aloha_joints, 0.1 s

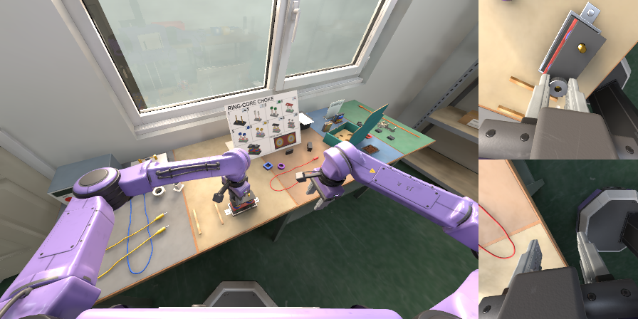R joints 73 72 108 125 48 116 -87, 413 -268 884, 0 0 -100, -98 -18 0, 51. L joints 81 24 92 102 -63 -109 68, 440 13 839, 1 0 -100, -72 -69 -1, 24. Torso joints 678. Base. Head 0 47. Camera 129 0 1394, 68 0 -73, 0 -100 0
[1.418, 0.410, 1.600, 1.784, -1.107, -1.908, 1.178, 0.26, 1.268, 1.254, 1.890, 2.182, 0.831, 2.026, -1.522, 0.54, 0.678, 0.000, 0.000, 0.000, 0.001, 0.821]

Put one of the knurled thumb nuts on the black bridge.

[1.334, 0.401, 1.678, 1.780, -1.129, -1.998, 0.559, 0.00, 1.269, 1.253, 1.890, 2.180, 0.831, 2.027, -1.523, 0.54, 0.678, 0.000, 0.000, 0.000, 0.003, 0.820]
